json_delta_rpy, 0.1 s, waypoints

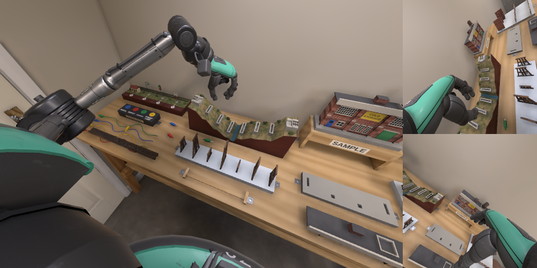R 392 -306 1268, 0 0 -100, 100 0 0, 96, tips 15 -12 123, 21 106 124, 4 106 125, -13 107 122, -28 104 102. L 504 151 1158, 16 5 -99, -65 76 -6, 25, tips 15 -26 124, 24 -66 126, 7 -66 125, -10 -40 66, -21 -39 59. Base. Head 24 46. Camera 82 33 1437, 62 28 -73, 41 -91 -1

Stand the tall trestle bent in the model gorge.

{"right": {"position": {"x": 0.0, "y": -0.1, "z": 0.1}, "rotation": {"roll": -0.1, "pitch": 0.0, "yaw": 0.0}}, "left": {"position": {"x": -34.5, "y": 28.4, "z": -40.0}, "rotation": {"roll": 2.6, "pitch": -1.6, "yaw": -16.8}, "grip": 0.19, "thumb": {"thumb_x": 0.0, "thumb_y": -4.1, "thumb_z": -1.0}, "index": {"index_x": 0.0, "index_y": 2.8, "index_z": 0.0}, "middle": {"middle_x": 0.0, "middle_y": 2.1, "middle_z": -1.0}, "ring": {"ring_x": -0.1, "ring_y": -0.3, "ring_z": -0.3}, "little": {"little_x": 0.3, "little_y": 0.0, "little_z": 0.0}}, "base": {"forward": 0.0, "left": -0.4, "turn_left": 0.0}, "head": {"pan": -0.5, "tilt": 0.0}}
